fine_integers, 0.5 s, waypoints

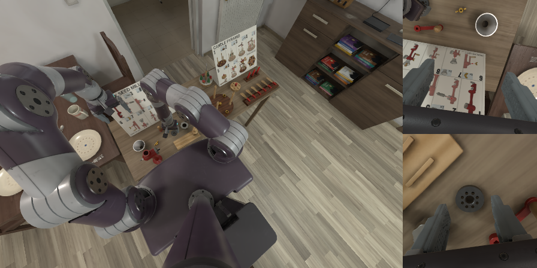R 400 -69 42, -1 0 -100, 52 85 -1, 58. L 467 119 359, 0 0 -100, 0 100 0, 94. Base. Camera -10 -31 913, 30 -20 -93, -56 -83 0
39964,-6896,4152,-8522,-30166,91,5758,46740,11929,35906,-1,-31395,-7,9400,0,0,0

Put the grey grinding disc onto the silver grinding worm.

39746,-6846,1444,-8549,-30262,9,5758,46748,11938,35899,0,-31388,-25,9400,7,-1,-1
